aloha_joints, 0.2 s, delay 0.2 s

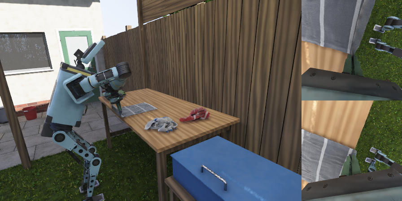R joints 138 29 -127 136 75 -66 164, 361 -149 286, 19 -8 -98, -83 -54 -12, 4. L joints 98 34 -84 131 70 -97 4, 361 107 287, 10 0 -99, -99 0 -10, 4. Torso joints 418. Base. Camera -77 -1577 776, 45 85 -28, 87 -48 -6
[1.702, 0.598, -1.461, 2.287, 1.229, -1.694, 0.077, 0.04, 2.406, 0.514, -2.213, 2.381, 1.310, -1.153, 2.865, 0.04, 0.418, 0.000, 0.000, 0.000]

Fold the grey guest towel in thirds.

[1.632, 0.599, -1.537, 2.303, 1.095, -1.656, 0.103, 0.03, 2.202, 0.560, -2.165, 2.401, 1.103, -1.248, 2.845, 0.04, 0.420, 0.000, 0.000, 0.000]
